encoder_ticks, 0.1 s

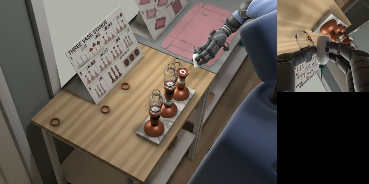R joints 85 78 -112 93 -34 57 -19, 649 -468 131, 4 90 -44, -77 31 56, 26, tips 0 -26 176, 15 22 178, -15 23 178. Torso joints 772. Base. Camera -178 660 1399, 50 -45 -74, -66 -75 1
3014,2937,774,3103,1656,2695,1827,26,0,-26,176,15,22,178,-15,23,178,772,0,0,2048

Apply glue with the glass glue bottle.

3034,2919,704,3054,1696,2701,1568,11,0,-17,173,15,17,176,-15,16,176,771,0,0,2048
